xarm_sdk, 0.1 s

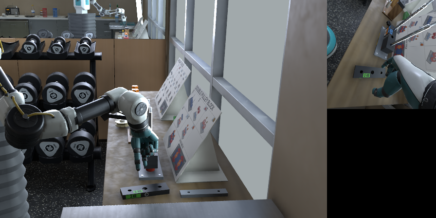R 415 -465 111, -11 -28 -95, 72 64 -27, 48, tips 15 4 124, 15 90 126, 6 44 74, -10 40 66, -21 39 59. Base. Camera -214 -1430 661, 57 77 -30, 81 -59 2
arm.set_servo_cartesian([415.1, -465.4, 111.1, -164.3, 7.6, 133.5])
arm.set_gripper_position(423)
arm.move_thumb(14.8, 3.9, 124.0)
arm.move_index(14.7, 89.8, 125.5)
arm.move_middle(6.1, 43.5, 74.3)
arm.move_ring(-9.5, 40.0, 66.2)
arm.move_little(-21.2, 39.3, 59.4)
base.move(0.0, 0.0, 0.0)

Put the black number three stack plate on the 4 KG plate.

arm.set_servo_cartesian([417.4, -465.0, 108.2, -168.0, 6.8, 143.1])
arm.set_gripper_position(424)
arm.move_thumb(14.8, 4.0, 124.0)
arm.move_index(14.7, 89.6, 125.6)
arm.move_middle(6.1, 43.5, 74.4)
arm.move_ring(-9.6, 40.0, 66.5)
arm.move_little(-21.2, 39.3, 59.8)
